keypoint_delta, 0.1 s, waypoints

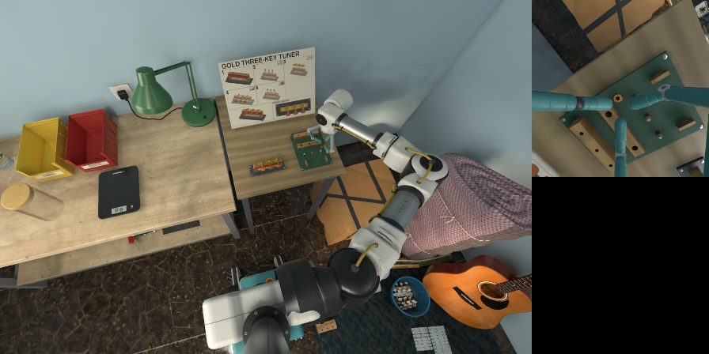R 257 1028 620, 0 100 0, -75 0 -66, 23, tips 0 -18 167, 15 9 167, -15 9 167. Base. Camera 1052, 0 91 41, 100 0 0

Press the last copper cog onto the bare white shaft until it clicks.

R500500500496501498504501502t500500500i500500500m500500500 B500500500
